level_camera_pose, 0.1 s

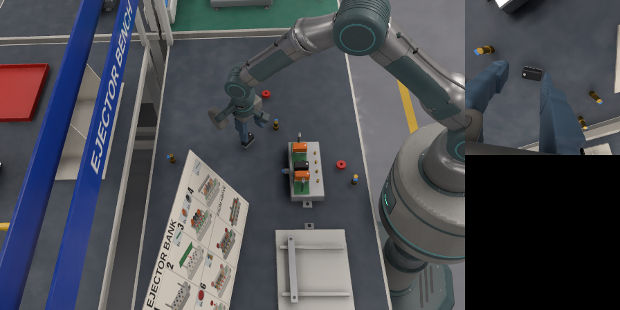R -28 1139 834, 1 100 0, -72 0 -70, 58. Base. Camera 1227, -5 83 56, 100 6 0
R493785459501600500428500430058 B500500500

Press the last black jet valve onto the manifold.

R491786460500600500434500425058
